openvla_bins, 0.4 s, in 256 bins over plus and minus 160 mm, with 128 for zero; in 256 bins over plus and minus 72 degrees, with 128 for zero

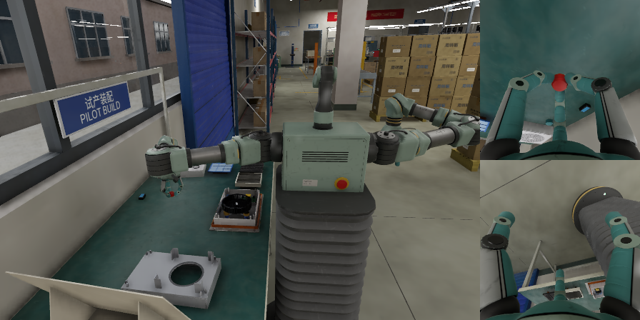R 672 -17 1356, 3 93 37, -85 22 -48, 142, tips 0 -82 147, 71 41 146, -71 41 146. L -320 153 1388, -3 90 43, -50 36 -79, 21, tips 0 17 146, 16 -10 146, -16 -10 146. Base. Camera 1545, -3 -93 -36

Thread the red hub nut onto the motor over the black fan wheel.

128 128 128 128 128 128 255 128 128 128 128 128 128 128 128 128 208 100 144 129 160 140 11 128 128 128 128 128 128 128 128 128 128 128 128
